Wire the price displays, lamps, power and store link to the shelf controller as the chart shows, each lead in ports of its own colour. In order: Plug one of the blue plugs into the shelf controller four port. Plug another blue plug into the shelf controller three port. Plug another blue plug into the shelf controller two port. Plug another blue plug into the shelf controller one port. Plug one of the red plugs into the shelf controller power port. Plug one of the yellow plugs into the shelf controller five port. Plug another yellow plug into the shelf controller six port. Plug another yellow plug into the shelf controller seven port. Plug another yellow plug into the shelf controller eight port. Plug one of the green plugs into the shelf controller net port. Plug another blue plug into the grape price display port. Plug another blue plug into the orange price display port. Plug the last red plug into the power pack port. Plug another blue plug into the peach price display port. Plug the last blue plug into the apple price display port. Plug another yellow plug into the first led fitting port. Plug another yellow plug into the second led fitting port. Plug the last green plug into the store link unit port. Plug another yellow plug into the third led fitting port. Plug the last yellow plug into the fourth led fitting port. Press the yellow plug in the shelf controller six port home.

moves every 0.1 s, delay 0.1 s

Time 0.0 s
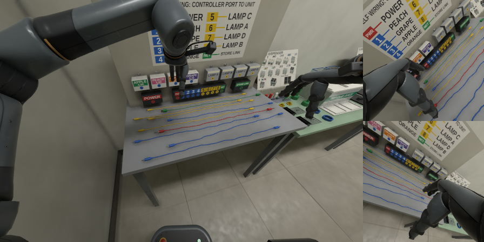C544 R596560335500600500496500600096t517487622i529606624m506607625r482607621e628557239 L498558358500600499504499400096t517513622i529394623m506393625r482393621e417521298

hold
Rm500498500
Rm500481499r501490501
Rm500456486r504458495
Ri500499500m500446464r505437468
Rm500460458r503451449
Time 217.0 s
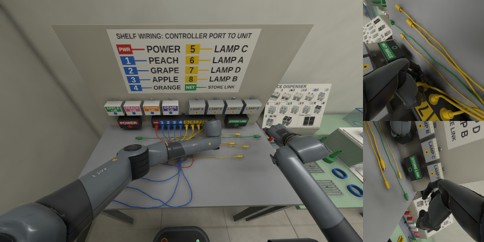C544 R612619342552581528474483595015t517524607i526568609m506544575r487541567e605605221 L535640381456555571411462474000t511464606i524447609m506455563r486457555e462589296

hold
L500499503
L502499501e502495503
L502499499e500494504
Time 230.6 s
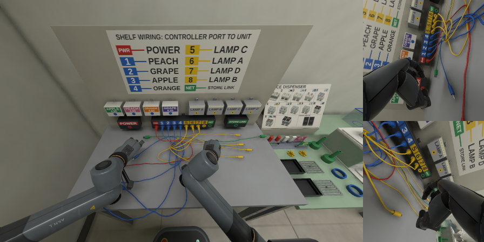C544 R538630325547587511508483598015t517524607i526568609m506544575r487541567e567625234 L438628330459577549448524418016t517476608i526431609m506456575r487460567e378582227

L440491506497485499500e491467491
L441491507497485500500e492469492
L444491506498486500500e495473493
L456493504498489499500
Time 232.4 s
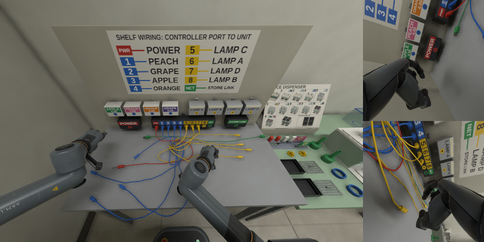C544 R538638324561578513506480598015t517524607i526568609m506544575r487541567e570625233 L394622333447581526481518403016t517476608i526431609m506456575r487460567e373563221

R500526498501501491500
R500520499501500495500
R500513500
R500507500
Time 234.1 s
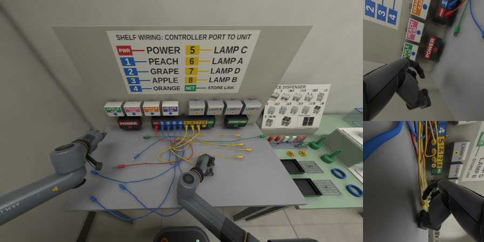C544 R539653323575564514502476597013t516525607i526567609m506544575r487541567e569625234 L394622333447581526481518404016t517476608i526431609m506456575r487460567e373563221

Ri500495500
Rt502503501i500495500
Ri500495500
Rt502503500i500495500
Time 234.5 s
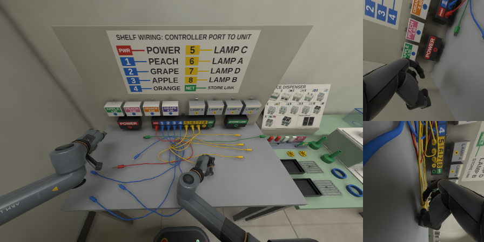C544 R539653323575564514502476597006t516529608i525561609m506544575r487541567e569625234 L394622333447581526481518403016t517476608i526431609m506456575r487460567e373563221

Rt501503500i499495500
Rt501503500i499495500
Rt501504500i500495500
Rt501503498i500496498
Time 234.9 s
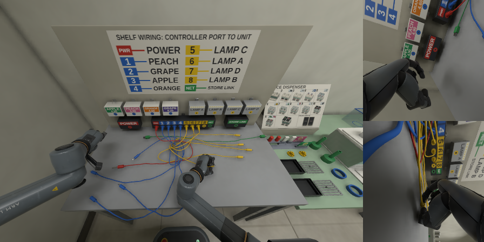C544 R539653323575564515502476597002t517532608i525557609m506544575r487541567e569625234 L394622333447581526481518403016t517476608i526431609m506456575r487460567e373563221

Rt502510494i499490493m500500497r500500497
Rt503517491i499483488
Rt503519490i498482487m500500497r500500497
R501502499t504519490i499480487m500500497r500500497
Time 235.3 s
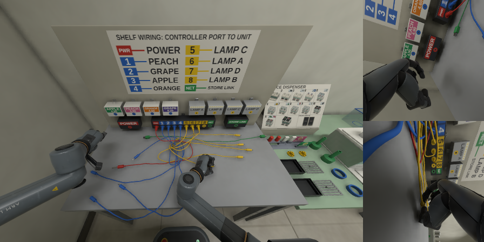C544 R539653323575564515502476597000t516533607i525556609m506544572r487541564e569625234 L394622333447581526481518403016t517476608i526431609m506456575r487460567e373563221

R501499499m500500497r500500497
R501496499t505519490m500500497r500500497
R501492500i498480485m500500497r500500497
R501489500t505516492i499484488m500500497e502500503
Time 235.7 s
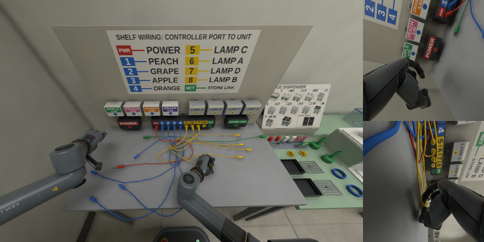C544 R539652323575564514502476597000t515534607i525556610m506544568r487541560e569625234 L394622332447581526481518403016t517476608i526431609m506456575r487460567e373563221

R500493500t504511495i499487491m500500497r500501497
Rt504508496i499490493m500500497
Rr500501498
Rm500501498r500501499
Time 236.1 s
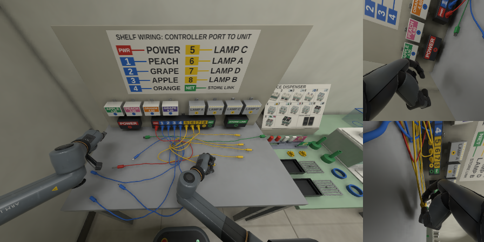C544 R539650323575564514502476597000t516533607i525556610m506544564r487542557e570625235 L394622332447581526481518403016t517476608i526431609m506456575r487460567e373562221

hold
hold
hold
R500493502
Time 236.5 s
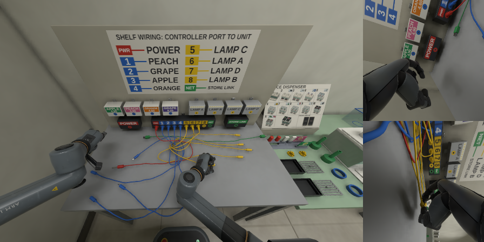C544 R539650323575564514502476597001t516533607i525556609m506545563r486542556e570625235 L394622332447581526481518403016t517476608i526431609m506456575r487460567e373562221

R500484505
R500474509
R500468512499499501500
R500469514498495502500
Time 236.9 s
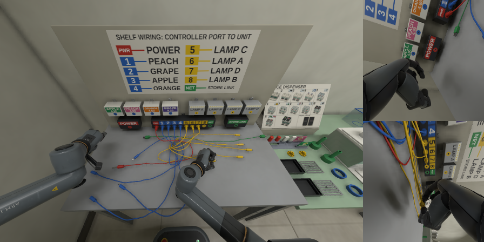C544 R539643325575564514502476597001t516533607i525556609m506545563r486542556e569625237 L394622333447581526481518403016t517476608i526431609m506456575r487460567e373562221

R500475514496491502500
R499483515495486504500t503511496i499488492
R499491517493482506500t503513494i499486490e517496505
R500497517492479506500t504515493i499485489
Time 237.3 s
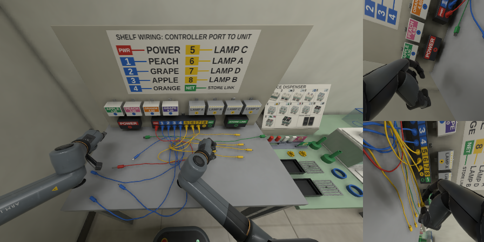C544 R538632332570568520490482598001t516533607i525556609m506545563r486542556e570624240 L394622332447581526481518403016t517476608i526431609m506456575r487460567e373562221

R500500517493478507500t504517491i499483487
R500501517494477508500t504519490i498481485
R500501517496477508500t504520490
R500502516499478508500t505520490
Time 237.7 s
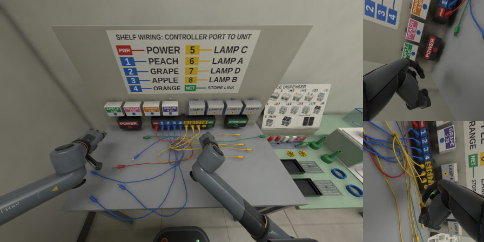C544 R537632340554578532460491591001t516533607i525555609m506545563r486542556e579622242 L394622332447581526481518403016t517476608i526431609m506456575r487460567e373563221

R500502516502478509500
R500502516504479509500
R501502515506479509500
R501503515509479510500
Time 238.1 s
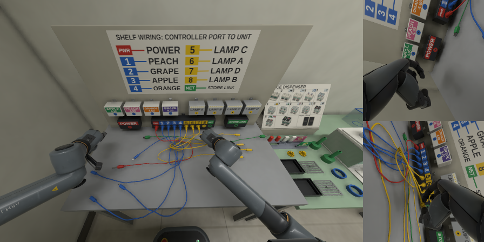C544 R536633348531582547434483573000t515533607i525556609m506545563r486542556e591617241 L394622333447581526481518403016t517476608i526431609m506456575r487460567e373563221

R501504515512480511500
R502505515513481511500
R502505515514482511500
R502506516514483511500
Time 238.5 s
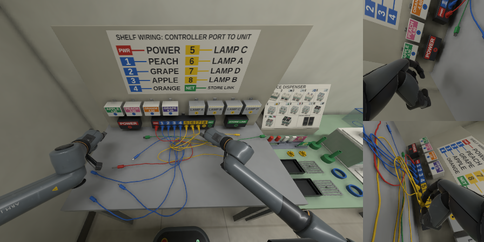C544 R535634356498574567418460541000t515533607i525556609m506545563r486542556e603608241 L394622333447581526481518403016t517476608i526431609m506456575r487460567e373563221

R502507518512485510500
R502508521509488508500
R502511522506491506500
R502512524504495504500t506518491i499482486
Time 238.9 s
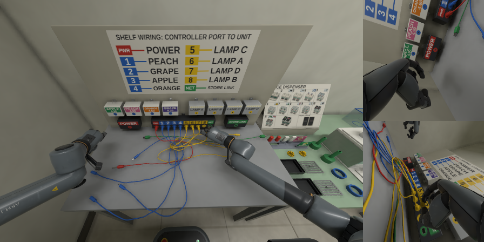C544 R534636364475561575419445518000t515533607i525555609m506545563r486542556e610599251 L394622332447581526481518403016t517476608i526431609m506456575r487460567e373563221

R501511524t506514494i499485489r500501499
R499509518500499500500t505509496i499489492m500501499
R499506512t504509497i499490493
R500503506
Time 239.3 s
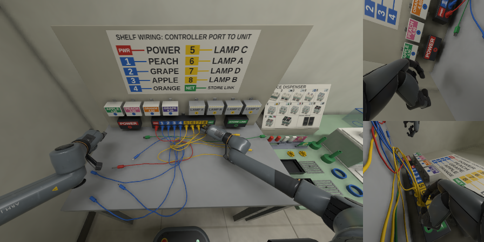C544 R534641373469558576420441512001t517533608i525555609m506545563r486543556e608597262 L394622332447581526481518403016t517476608i526431609m506456575r487460567e373563220

Rm500500501r500500501
hold
hold
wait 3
R500500503498498500500
